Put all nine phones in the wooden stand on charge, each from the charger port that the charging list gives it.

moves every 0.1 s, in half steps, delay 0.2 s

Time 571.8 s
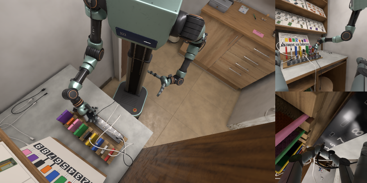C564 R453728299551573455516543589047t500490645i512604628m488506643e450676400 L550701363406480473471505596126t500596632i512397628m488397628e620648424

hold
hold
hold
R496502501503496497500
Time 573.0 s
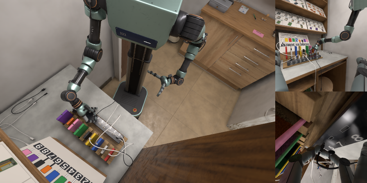C564 R453730300554573458513542590047t500490645i512604628m488506643e448675398 L550701363406480473471505596126t500596632i512397628m488397628e620648424

R500518500
R501520502
R501522502
R500516500
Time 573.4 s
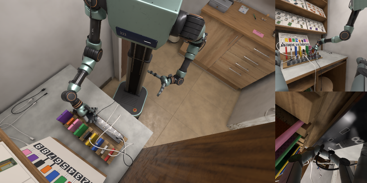C564 R453732299554573458513542590048t500490644i512604628m488505642e448675397 L551701364406480473471505596126t500596632i512397628m488397628e620648424

Rt500499500
Rt500501499
Rt500504497
R497504497t500509495
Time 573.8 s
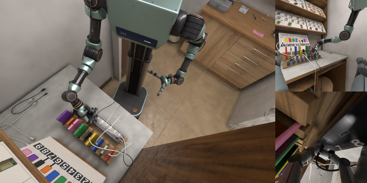C564 R453733300555572458513542590048t500489644i512604628m488505642e448675397 L551701364406480473471505596126t500596632i512397628m488397628e620648424

R497498497t500513494
Rt500516492
R499498498
hold
